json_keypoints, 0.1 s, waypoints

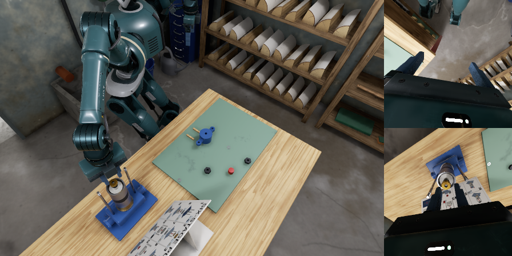R 168 -693 268, 0 0 -100, 67 74 0, 31. L 272 98 272, 0 0 -100, 0 100 0, 110. Base. Camera 443 -971 937, -8 60 -79, 99 16 2
{"right": {"points": [168.3, -692.4, 388.4, 151.3, -711.4, 268.4, 185.2, -673.8, 268.3]}, "left": {"points": [271.9, 97.5, 392.3, 271.7, 162.5, 272.3, 271.7, 32.5, 272.3]}, "base": [0.0, 0.0, 0.000]}

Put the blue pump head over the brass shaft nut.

{"right": {"points": [218.1, -624.2, 408.4, 217.0, -648.9, 288.2, 218.2, -598.2, 288.5]}, "left": {"points": [271.4, 97.6, 392.7, 271.3, 162.6, 272.7, 271.3, 32.6, 272.7]}, "base": [-0.5, -0.2, 0.000]}
